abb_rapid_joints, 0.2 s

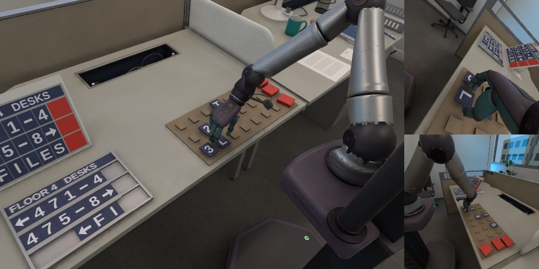R joints 27 52 45 112 7 30 -101, 410 172 39, 0 0 -100, -20 98 0, 47, tips 15 16 124, 24 78 125, 7 78 125, -10 40 66, -21 39 60. Torso joints 629. Base. Camera -141 657 794, 56 -41 -72, -49 -86 10
MoveAbsJ [26.5,52.3,44.6,111.5,6.6,30.2,-101.5], vmax, fine, tool0;
g_MoveTo 47.0;
Set_thumb [15.4,15.7,123.8];
Set_index [24.0,77.6,125.1];
Set_middle [6.6,77.8,125.2];
Set_ring [-9.7,39.9,65.9];
Set_little [-21.1,38.9,59.6];
Set_torso [629.0];
Set_base [0.0,0.0,0.0];

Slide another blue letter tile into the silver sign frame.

MoveAbsJ [26.1,54.0,43.8,111.3,6.0,28.8,-101.9], vmax, fine, tool0;
g_MoveTo 47.4;
Set_thumb [15.5,15.4,123.8];
Set_index [24.0,77.8,125.1];
Set_middle [6.6,77.6,125.3];
Set_ring [-9.8,40.5,65.0];
Set_little [-20.8,38.9,59.6];
Set_base [-0.1,-0.1,0.0];
